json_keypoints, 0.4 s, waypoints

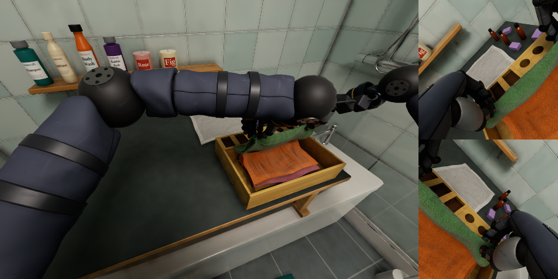R 560 -322 158, 13 4 -99, 85 51 13, 0, tips 18 44 122, 24 60 126, 4 59 125, -13 53 122, -28 55 109. L 498 -150 166, 13 5 -99, -98 -13 -13, 0, tips 16 -47 121, 21 -61 126, 3 -59 125, -13 -54 122, -28 -57 109. Base. Head 0 40. Camera 135 0 460, 76 0 -64, 0 -100 0
{"right": {"points": [544.7, -327.6, 276.8, 551.2, -327.6, 156.6, 568.2, -317.3, 159.2], "thumb": [17.9, 44.3, 121.9], "index": [23.5, 59.9, 126.1], "middle": [4.4, 58.9, 125.2], "ring": [-12.7, 53.1, 122.0], "little": [-27.9, 55.0, 109.2]}, "left": {"points": [483.4, -155.9, 284.5, 488.6, -151.0, 164.3, 508.3, -148.4, 166.9], "thumb": [16.4, -46.7, 120.9], "index": [20.9, -61.4, 125.6], "middle": [3.3, -59.1, 124.8], "ring": [-12.7, -54.0, 121.9], "little": [-27.8, -56.5, 109.1]}, "base": [0.0, 0.0, 0.000], "head": [-0.001, 0.701]}

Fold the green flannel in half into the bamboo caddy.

{"right": {"points": [529.3, -333.7, 267.8, 534.1, -333.5, 147.4, 551.2, -323.4, 149.8], "thumb": [18.5, 67.3, 109.5], "index": [20.0, 40.7, 118.6], "middle": [4.8, 50.8, 121.6], "ring": [-12.7, 53.7, 122.0]}, "left": {"points": [466.0, -160.6, 274.5, 469.6, -156.5, 154.2, 489.3, -153.9, 156.5], "thumb": [18.6, -67.5, 110.0], "index": [19.6, -43.0, 118.3], "middle": [4.7, -52.0, 121.5], "ring": [-12.7, -53.9, 122.0]}, "head": [0.001, 0.703]}
